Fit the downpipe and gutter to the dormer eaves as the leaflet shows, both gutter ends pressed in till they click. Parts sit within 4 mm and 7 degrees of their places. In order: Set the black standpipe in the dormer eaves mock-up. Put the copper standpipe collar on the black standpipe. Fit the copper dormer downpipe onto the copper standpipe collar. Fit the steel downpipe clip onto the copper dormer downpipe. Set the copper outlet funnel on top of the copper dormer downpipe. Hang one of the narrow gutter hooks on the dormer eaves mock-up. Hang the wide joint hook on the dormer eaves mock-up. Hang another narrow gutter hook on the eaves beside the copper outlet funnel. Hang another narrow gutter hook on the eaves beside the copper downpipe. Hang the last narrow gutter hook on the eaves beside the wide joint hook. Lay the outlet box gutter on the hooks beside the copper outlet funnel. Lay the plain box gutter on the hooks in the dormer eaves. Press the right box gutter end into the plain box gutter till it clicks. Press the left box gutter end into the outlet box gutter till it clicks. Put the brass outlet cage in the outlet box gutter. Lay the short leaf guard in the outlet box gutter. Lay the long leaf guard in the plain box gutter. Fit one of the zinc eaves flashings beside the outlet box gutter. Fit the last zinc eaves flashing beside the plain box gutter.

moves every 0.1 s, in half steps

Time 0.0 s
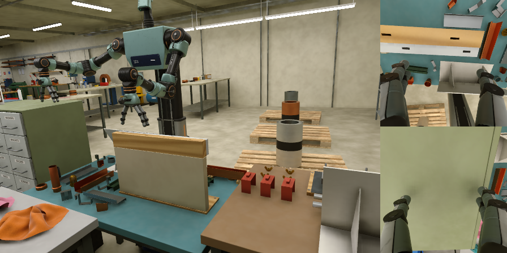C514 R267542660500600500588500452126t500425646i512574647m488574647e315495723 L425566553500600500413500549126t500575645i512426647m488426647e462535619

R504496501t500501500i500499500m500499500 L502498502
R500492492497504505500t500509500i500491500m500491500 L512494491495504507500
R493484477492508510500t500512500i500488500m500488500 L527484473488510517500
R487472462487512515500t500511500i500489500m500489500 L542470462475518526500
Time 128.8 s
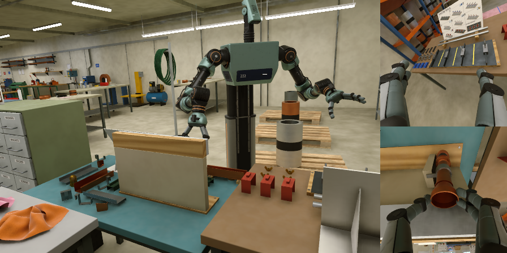C514 R498589516482592466588500452046t500468645i512531646m488533647e490555611 L686565551504539408416552518126t500575645i512426647m488426647e695559682

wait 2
Rt500513497i500489498m500488498
Rt500499500i500499500m500499500
Rt500499500i500501500m500501500
Rt500498500i500503500m500503500
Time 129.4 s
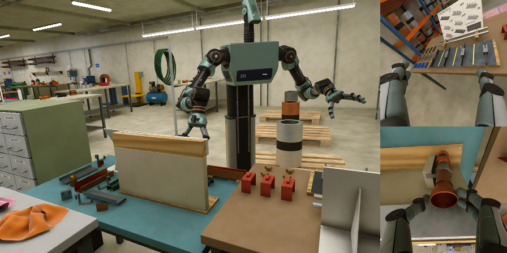C514 R498589516481592467588500452049t500466645i512532646m488534647e490555610 L686565551504539408416552518126t500575645i512426647m488426647e695559682

Rt500498500i500504500m500504500
Rt500492500i500508500m500508500
Rt500490500i500509500m500508500
Rt500493500i500507500m500505500
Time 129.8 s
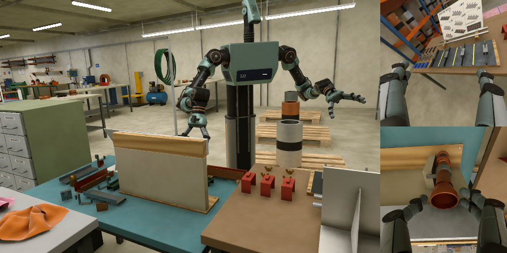C514 R498590516482592467588500452065t500458645i512540646m488541647e490555611 L686565551504539408416552518126t500575645i512426647m488426647e695559682

hold
hold
R502486505
R503464508
R504452509
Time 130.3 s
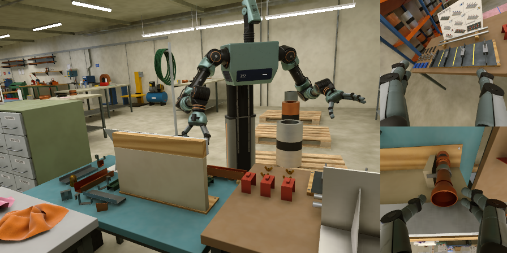C514 R498587517482592467588500452068t500457645i512542646m488542647e489554610 L686565551504539408416552518126t500575645i512426647m488426647e695559682

R503458508
R503474506
hold
R499496502
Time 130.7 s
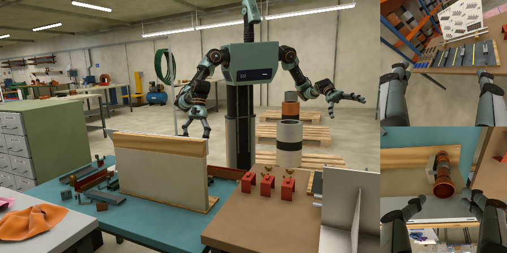C514 R499581518482592467588500452068t500457645i512542646m488542647e488552609 L686565551504539408416552518126t500575645i512426647m488426647e695559682

hold
hold
hold
R482488518504500500500t500509500i500491500m500492500
R463480532509502500500t500512500i500488500m500488500
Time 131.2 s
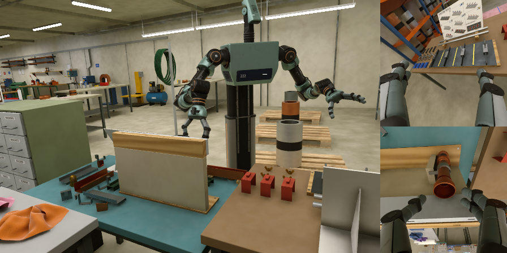C514 R498580519481593468588501452066t500458645i512541646m488541647e486551610 L686565551504539408416551518126t500575645i512426647m488426647e695559682

R444478550512504504500t500512500i500488500m500488500
R434486562516504508500t500512500i500488500m500488500
R424504564521506516500t500512500i500488500m500488500
R418522561523506521500t500503499i500498499m500497499
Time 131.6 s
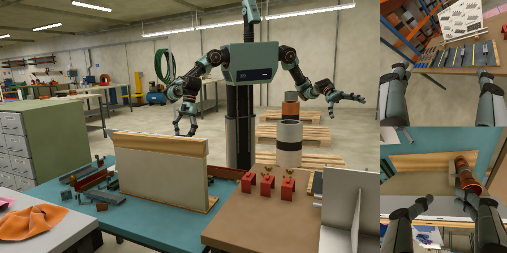C514 R484578530474594479586512450036t500473645i512526647m488527647e471538616 L686564551504539408416552518126t500575645i512426647m488426647e695559682

R417538556525506525500t500511497i500491498m500490497
R413544554528504528500t500501500i500499500m500499500
R412542551533502528500t500510498i500492499m500492499
R411536553539500529500t500499502i500500501m500500501
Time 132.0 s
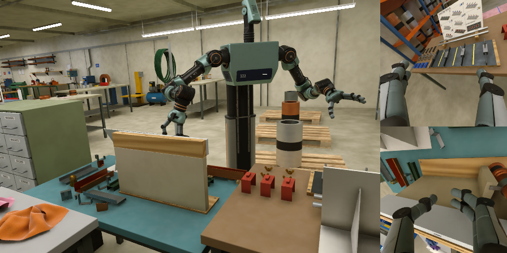C514 R466587541457590498580537452024t500480644i512521646m488521646e470537619 L686565551504539408416552518126t500575645i512426647m488426647e695559682

R421530547532502526500t500505499i500496499m500496499
R436528541523504521500t500512496i500490497m500490497
R454524532514504516500t500497501i500501501m500501501
R471516521508502511500t500494502
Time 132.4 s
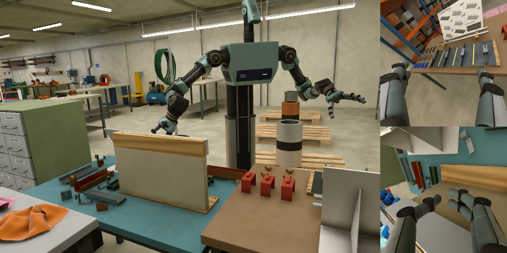C514 R451593550444581515572557459009t500488642i512515644m488514644e473542620 L686565551504539408416552518126t500575645i512426647m488426647e695559682

R488506510 L501498503
hold
Ri500501500
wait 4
R501496503
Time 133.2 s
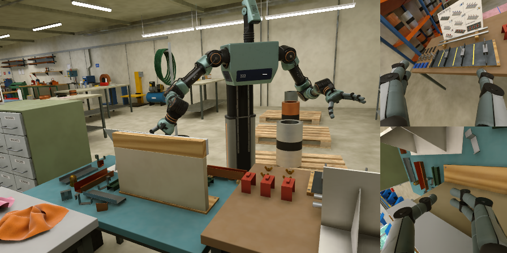C514 R449594551442580516570559460024t500479645i512520646m488520647e473543620 L686565551504539408416552518126t500575645i512426647m488426647e695559682

hold
hold
hold
R501498503 B499498499
B496492496
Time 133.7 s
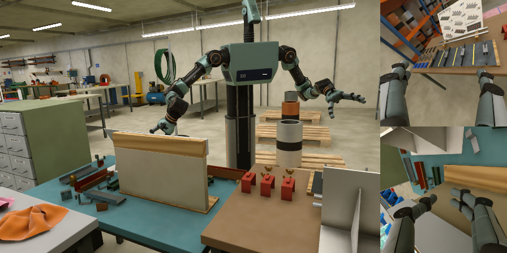C514 R449594551442580516570559460024t500479645i512520646m488520647e473542620 L686565551504539408416552518126t500575645i512426647m488426647e695559682

B492484491
B487475487
B482466482
B478459478
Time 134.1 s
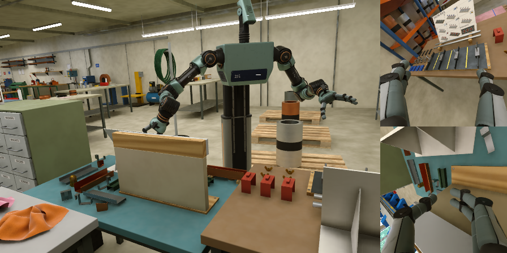C514 R436594559442580518568559458024t500479645i512521646m488520647e461542628 L672565550500539408417551521126t500575645i512426647m488426647e685559681

B475452474
B472447472
B470443470
B468440467
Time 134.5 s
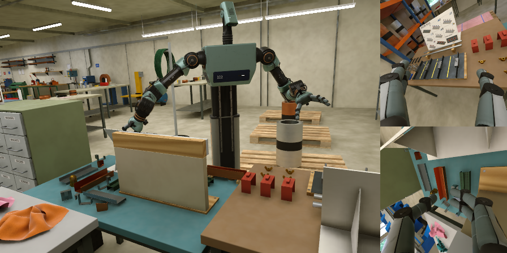C514 R408594576444580522566559453024t500479645i512521646m488520647e435542645 L643565551494539408419552527126t500575645i512426647m488426647e663559681

B466437465
B465436465
B466437466
B467438466
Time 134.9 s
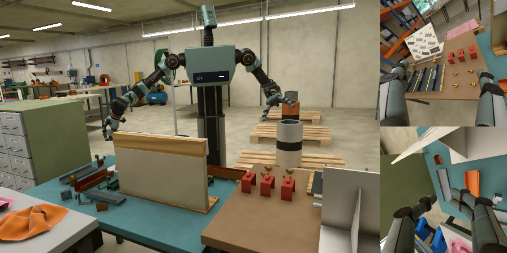C514 R367594607447580528560559446024t500479645i512521646m488520647e405542670 L598564557484539409422552536126t500575645i512426647m488426647e635559683

B469441468
B470444469
B473450472
B477457476
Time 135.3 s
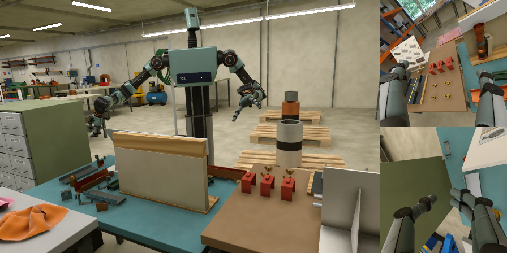C514 R337594636450580533555559441024t500479645i512521646m488520647e381542695 L562564565476539411426552543126t500575645i512426647m488426647e611559686

B481463480
B484469484
B489479489
B493487493
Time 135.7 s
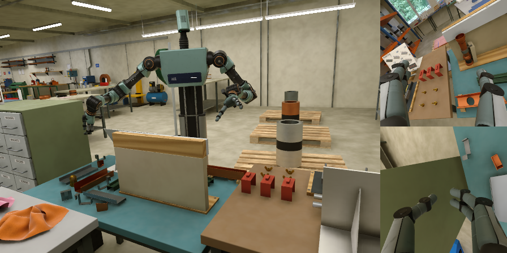C514 R322594652451580535552559438024t500479645i512521646m488520647e368542709 L543564570472539412428552546126t500575645i512426647m488426647e598559689

hold
hold
hold
hold
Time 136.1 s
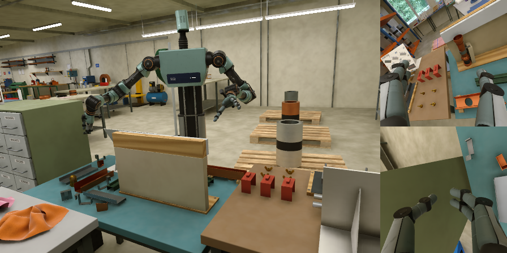C514 R321594654451580535552559438024t500479645i512521646m488520647e367542710 L542565571471539413428552547126t500575645i512426647m488426647e597559690

hold
hold
hold
hold
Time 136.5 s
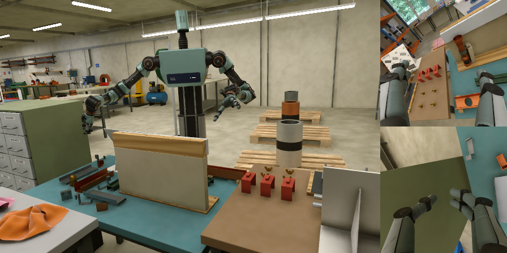C514 R320594654451580535552559438024t500479645i512521646m488520647e367542710 L542564571471539412428552547126t500575645i512426647m488426647e597559690

hold
R505510507502488496500
R508526513507476493500
R515540522511462489500
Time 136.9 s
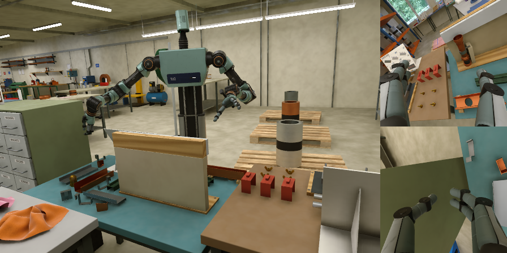C514 R321597655451580533558559444024t500479645i512521646m488520647e367542713 L542565571471539413428551547126t500575645i512426647m488426647e596559690

R519550527514452486500
R523556529516442482500
R525560529517436480500
R523556529517434480500
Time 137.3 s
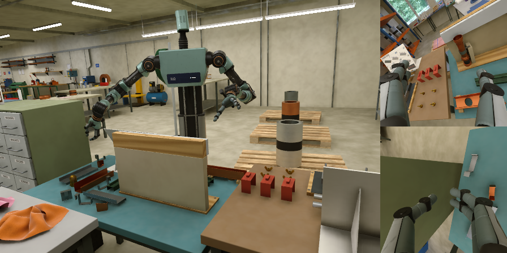C514 R325607659449582525578556473024t500479645i512521646m488520647e366539722 L542565571471539413428552547126t500575645i512426647m488426647e597559690

R521550529516434482500
R519546527516434482500
R519544529514434482500
R520544531515432480500
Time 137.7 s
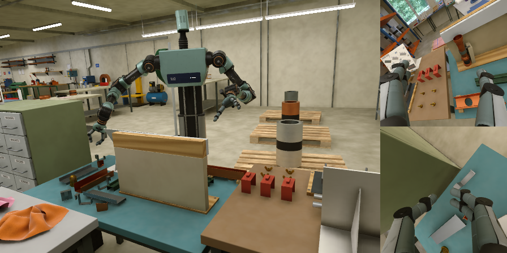C514 R329618664452587511587546520024t500479645i512521646m488520647e364532730 L542565571471539413428552547126t500575645i512426647m488426647e596559690

R522542535515434480500
R523544541515434480500
R525544545512436481500
R521538545510446485500
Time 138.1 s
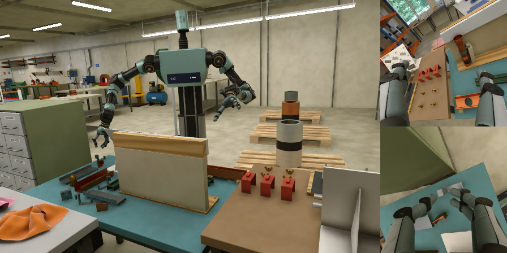C514 R334629673463593498568528568024t500479645i512521646m488520647e361523734 L542565571471539413428552547126t500575645i512426647m488426647e596559690

R517530540506456487500
R513520528503468490500
R510512519503480494500
R505504511502490496500
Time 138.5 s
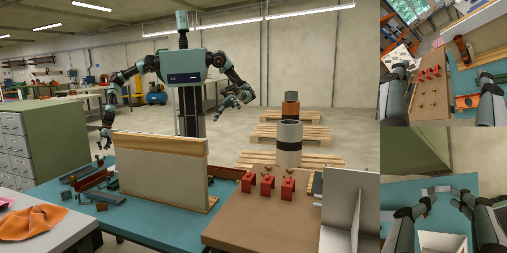C514 R337634678470595493552522583024t500479645i512521646m488520647e361519736 L542565571471539412428552547126t500575645i512426647m488426647e596559690

hold
R500498502500500500500
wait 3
R502498500
hold
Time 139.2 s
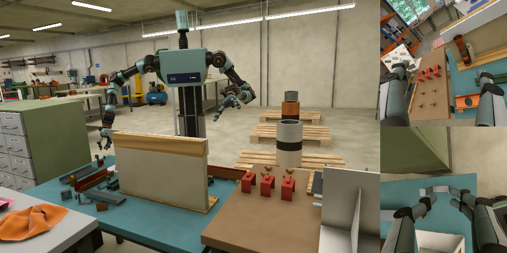C514 R337634679472596493550521584024t500479645i512521646m488520647e360519735 L542565571471539413428552547126t500575645i512426647m488426647e596559690

hold
hold
R498514504t500501500m500499500
R495532507t500507498i500495499m500494499
R497544508t500503500i500497500m500496500
